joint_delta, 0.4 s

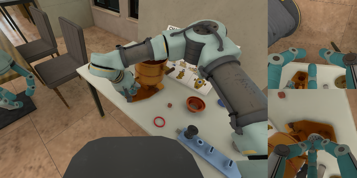R joints 100 0 -104 98 -143 123 156, 491 0 140, 35 -37 -86, 27 92 -29, 7, tips 0 -10 146, 10 6 146, -11 6 146. L joints 125 66 -89 129 -108 135 99, 313 309 310, 0 0 -100, 14 99 0, 29, tips 0 23 146, 19 -11 146, -20 -11 147. Torso joints 252. Base. Camera 104 1 566, 67 -1 -74, -2 -100 0

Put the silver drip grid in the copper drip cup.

R446451482379468441482493t500508496i490495494m510495495 L500499501500501500501501t500500500i500500500m500500500 B500500500
